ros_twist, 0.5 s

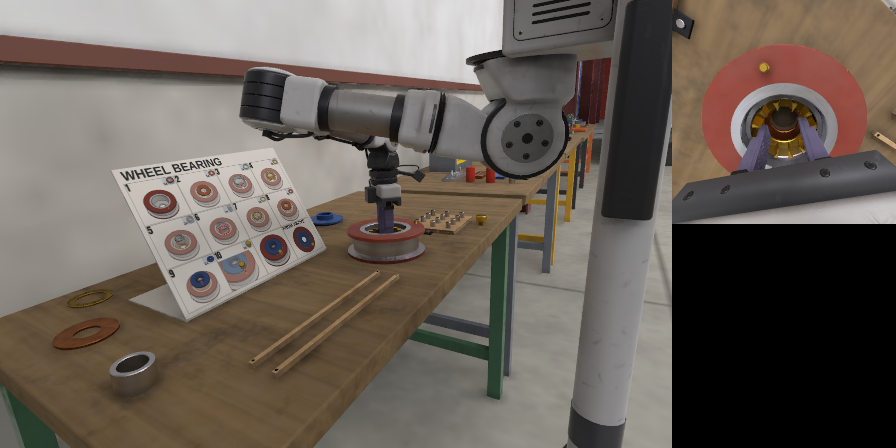R 570 -231 51, 0 0 -100, -71 71 0, 40. Base. Camera 127 597 324, 56 -79 -25, -82 -56 -7

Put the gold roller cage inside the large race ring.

twist: {linear: {x: -0.001, y: 0.001, z: -0.023}, angular: {x: 0.00, y: 0.00, z: 0.00}}
gripper: {position: 0.042}
cmd_vel: {linear: {x: 0.000, y: 0.000}, angular: {z: 0.000}}
